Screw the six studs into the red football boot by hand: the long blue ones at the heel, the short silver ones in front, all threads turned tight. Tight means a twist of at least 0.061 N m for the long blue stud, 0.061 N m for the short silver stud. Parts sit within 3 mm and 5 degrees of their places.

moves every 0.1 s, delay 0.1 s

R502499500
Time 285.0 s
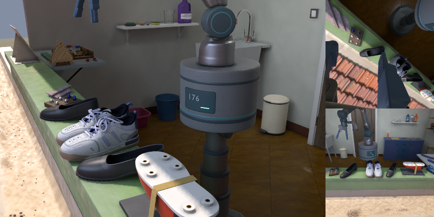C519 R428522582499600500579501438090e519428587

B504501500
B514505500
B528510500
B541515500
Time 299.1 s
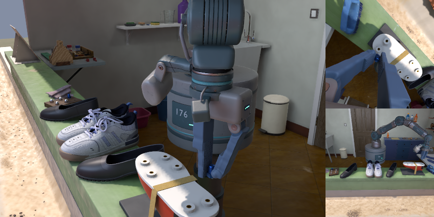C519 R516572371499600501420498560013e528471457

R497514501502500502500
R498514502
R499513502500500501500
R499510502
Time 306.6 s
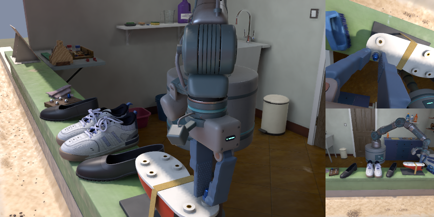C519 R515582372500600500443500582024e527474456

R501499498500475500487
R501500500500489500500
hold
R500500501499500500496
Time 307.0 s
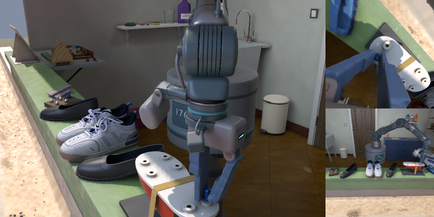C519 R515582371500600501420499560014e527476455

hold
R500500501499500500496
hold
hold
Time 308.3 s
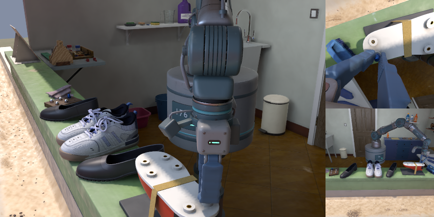C519 R517582371500600500517500599013e528475455

R503500500500561500500
R503500499499561501500
R502500499499560501500
R501499499499560501500
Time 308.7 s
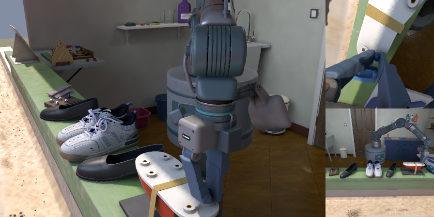C519 R518582370500600500587500550013e529475455

R500499498500561501500
R500499498500561501500
R499499499499560501500
R498499499499560501500
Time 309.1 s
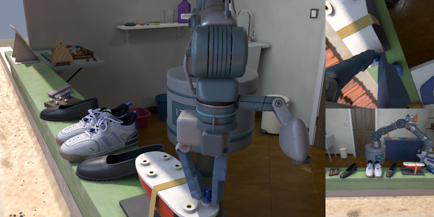C519 R518582369500600501594500465013e529477454

R498499499500560501500
R497499500500560501500
R497499501500560502500
R497499501500560502500
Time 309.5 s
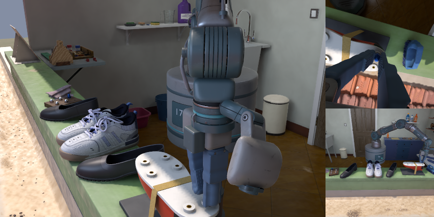C519 R517583368501600500534499406013e528478454

R497499502500560501500
R497499503500560501500
R497499504501560501500
R498499504501558500500
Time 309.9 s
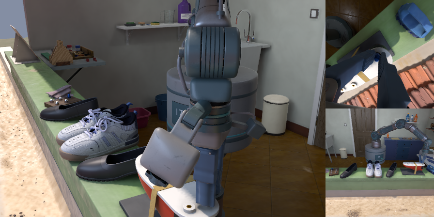C519 R515583368500600499441500420013e527478454

R499499504501548500500
R499499503500535501511
R500499502500519500500
hold
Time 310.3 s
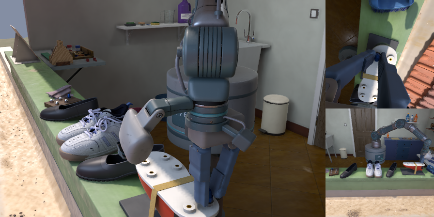C519 R515583369499600499408499460018e527477454

hold
R501499502501498500500
R499498501500491500500
R499497499500481500500
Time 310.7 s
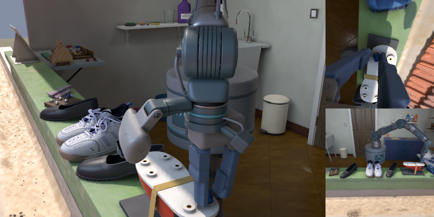C519 R514583368500600500408500460024e527477454

R500497498500464500500
R502497498500448499500
R504498498500441499500
R505498499500439499500
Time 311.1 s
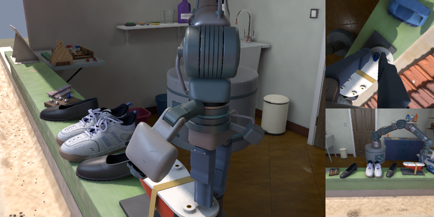C519 R515582367500600500446500416024e527479453

R506499501500439499500
R505498502499439499500
R505498504499439499500
R505498505500439499500
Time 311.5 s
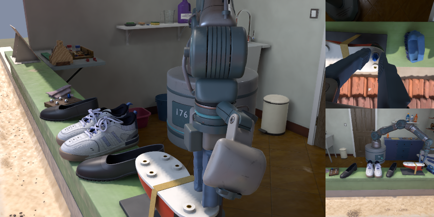C519 R518582367500600500543500410024e529478453

R504499505500440499500
R503499506500440499500
R502498507500439499500
R501498507500439499500
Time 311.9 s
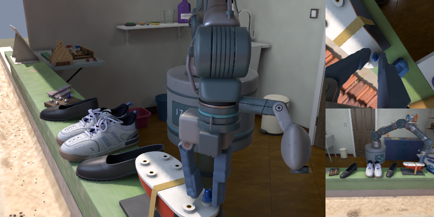C519 R519582368500600500594500466024e529477454

R500498508500439500500
R498499508500439500500
R497498507500439499500
R496498506501440499500
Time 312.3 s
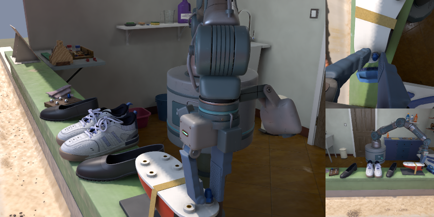C519 R519582371500600500579500561024e529474456

R495498505500440500500
R495499504500439500500
R494499503500439500500
R494499501501439500500
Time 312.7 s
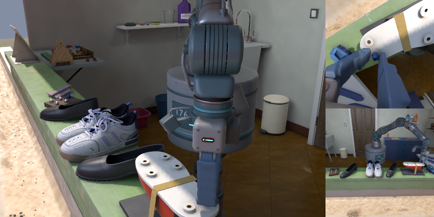C519 R517582372500600500513500599024e528473456

R494499500500439500500
R495499499500442499500
R498498498500455500500
R500499498500470500486
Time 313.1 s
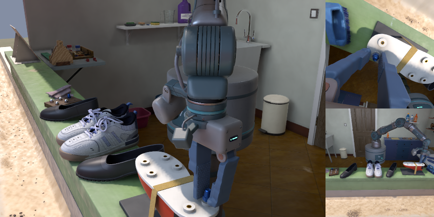C519 R515583371500600500434500575024e527474456

R502500499500485500500
hold
hold
R500500501
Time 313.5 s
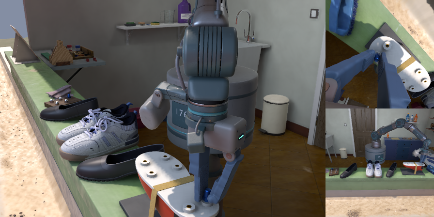C519 R515583371500600501420499560013e527476455

R500500501499500500496
hold
hold
hold
R501500502499513500500
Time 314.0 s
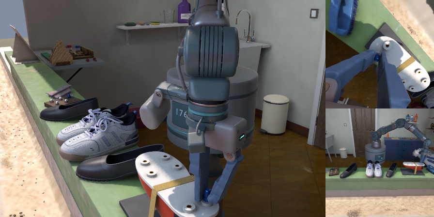C519 R515583371499600501420499560013e527476455

R501500503499527500500
R502500503499542500500
R503500503499553500500
R504500503499559500500
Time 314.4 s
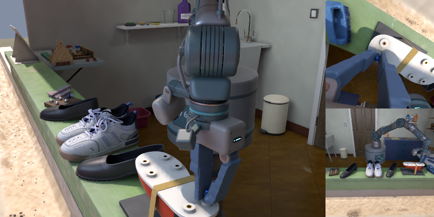C519 R515583371499600500445499584013e528475455

R504500502499561500500
R504500501499561500500
R504500500499560500500
R503500500499560500500
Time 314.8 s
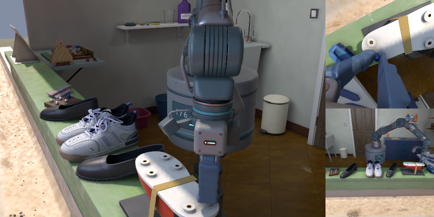C519 R517583371500600500528500596013e528475455

R503500499499560501500
R502500499500561501500
R501500498499561501500
R501500498499560501500
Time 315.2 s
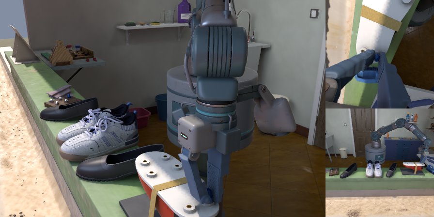C519 R518583370500600501592500540013e529476454

R500500498499560501500
R499500498499561501500
R498500498500561501500
R498500499500560501500
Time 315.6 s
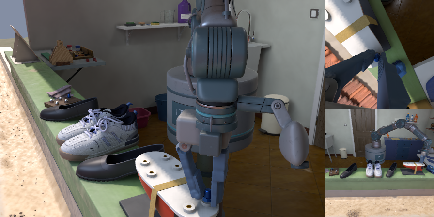C519 R518583368500600500584500446013e528478454

R497500500500560501500
R497500500500561501500
R497500501500561502500
R497500502500560502500
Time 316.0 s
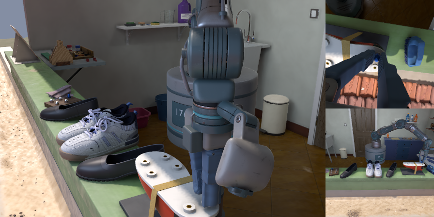C519 R517583367501600500524500403013e528478453

R497500503500560501500
R497500503500561500500
R498499504501559501500
R498499504501548501500
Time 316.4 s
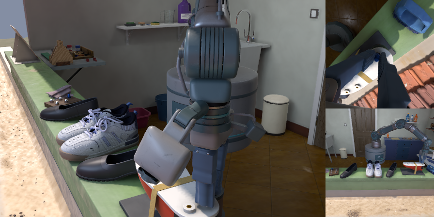C519 R515583368500600499441500419013e527478454

R499499503500535500511
R500499503500520500500
hold
hold
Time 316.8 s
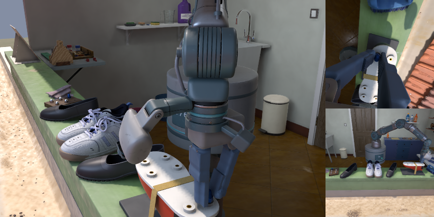C519 R515583369500600499408500460019e527477454

R500499501500499500500
R499499500500492500500
R499498499500482500500
R500498498500464500500
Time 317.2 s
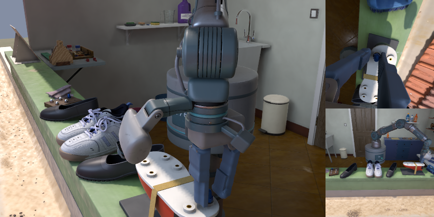C519 R514583368500600500410500457024e527478454

R502497498500448499500
R504497499500441499500
R505498499500439499500
R506499501500439500500
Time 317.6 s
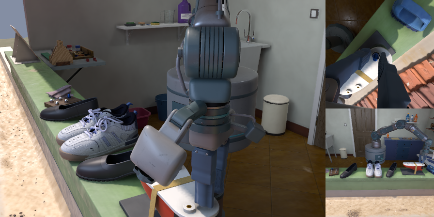C519 R515582367500600500456500410024e527479453

R506499502500439499500
R505498503500439499500
R504498504500439499500
R504498506500440499500
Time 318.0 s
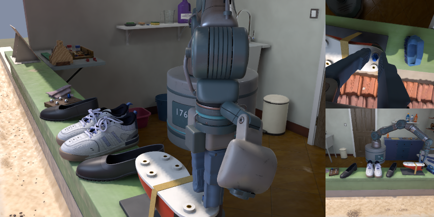C519 R518582367500600500543501410024e529479453

R503498507500440499500
R502498507500439499500
R501498507500439499500
R500499507500439499500
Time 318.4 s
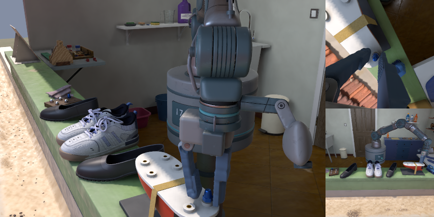C519 R519582369500600500597500477024e529476454

R498499507500439499500
R497498507500439499500
R496498507500440500500
R495498505500440500500
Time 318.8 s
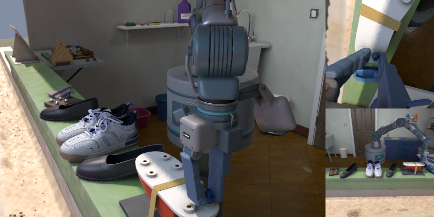C519 R519583371500600500579500562024e529474455

R495498504501439500500
R494499503501439500500
R494499502500439500500
R494499500500439499500
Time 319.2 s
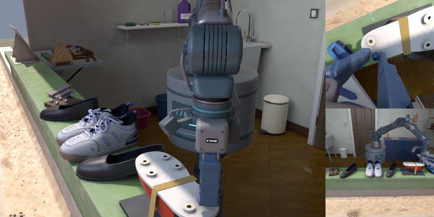C519 R516583372500600500491500600024e528474456

R495498499500442499500
R498499498500455500500
R501498498500470500486
R502499499500485500500
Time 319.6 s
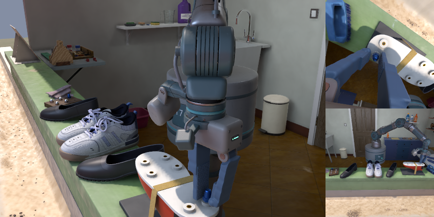C519 R515583371500600500426500567024e527475455

R500500500
hold
hold
R500500501
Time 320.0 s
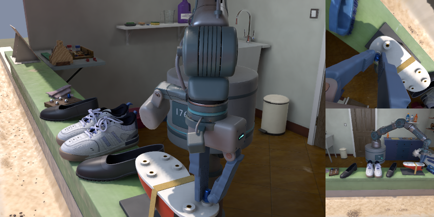C519 R515583371500600501420499560013e527476455

R500500501499500500496
hold
hold
R500500501499513500500
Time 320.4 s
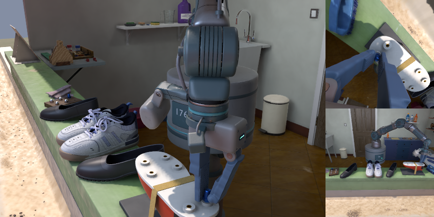C519 R515583371500600501420499560013e527476455

R501500502499527500500
R502500502499542500500
R503500502499554500500
R503500502499560501500
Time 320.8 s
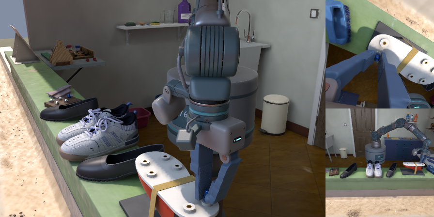C519 R515583371500600501445499583013e527476455

R503500502499560501500
R503500501499560501500
R503500500499561500500
R503500500499561501500
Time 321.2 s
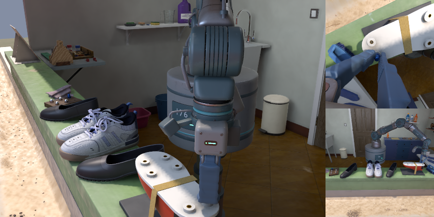C519 R517583371500600501527499596013e528475455

R502500499499561501500
R502500499499560501500
R501500499499560501500
R500500498499561501500
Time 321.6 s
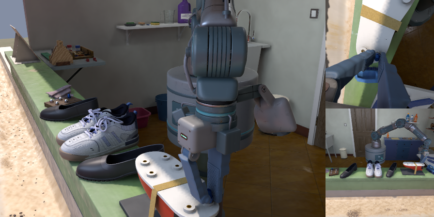C519 R518583370500600501591499541013e529476454

R500500498499561501500
R499500499499561501500
R498500499500560501500
R498500500500560501500
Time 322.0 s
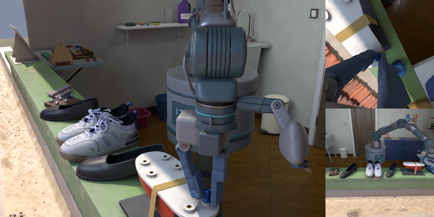C519 R518583368501600500590499456013e528477454

R497500500500561502500
R497500501501561502500
R497500501501561501500
R497500502500561501500
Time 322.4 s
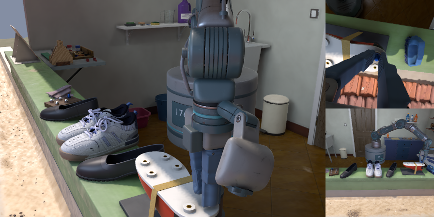C519 R517583367500600500524500403013e528478453

R497500503500561501500
R498500503500560501500
R498500504501558501500
R499500503501549500500
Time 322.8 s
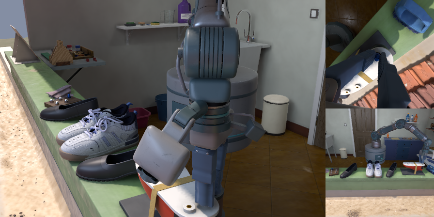C519 R515583368500600499441499419013e527478454

R500500503501536500511
R500500502500520500500
hold
hold
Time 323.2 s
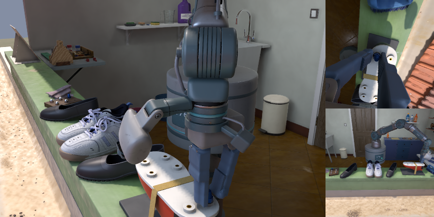C519 R514583369500600500408500461024e527477454

R501499501500499500500
R500499500500492500500
R499498499500482500500
R500498498500465500500
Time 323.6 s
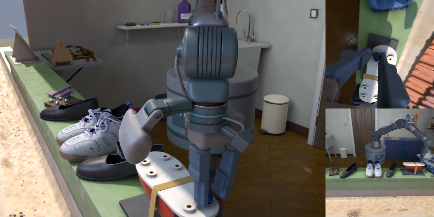C519 R514583368500600500410500456024e527478454

R502497498500449499500
R504498498500440499500
R505498499500439499500
R506499501500439499500
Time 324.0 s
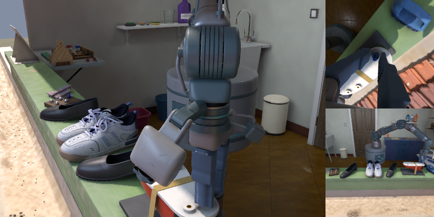C519 R515583367500600500467500406024e528480453

R506498502499439499500
R505498504499439499500
R504498505500440499500
R504499505500440500500
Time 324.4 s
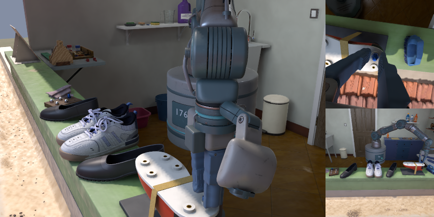C519 R518582367500600500543500410024e529478453

R504499506500439499500
R502498507500439499500
R500498507500439499500
R499498508500439499500
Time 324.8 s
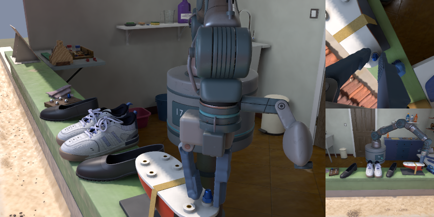C519 R519583369500600500597500477024e529477454

R499499508500439500500
R497498507500440500500
R496498506501440500500
R495498505501439499500
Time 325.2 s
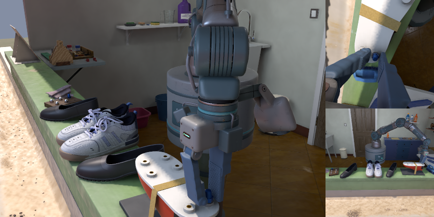C519 R518582371500600499572501570024e529474456

R495499504500439499500
R494499503500439500500
R494499502500439500500
R495499500500439500500
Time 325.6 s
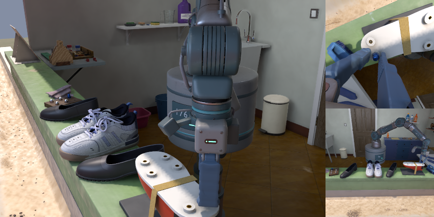C519 R516583372500600500490500600024e528474456

R495499499500442500500
R498498498500455500500
R500499497500470500485
R501499499500485500500
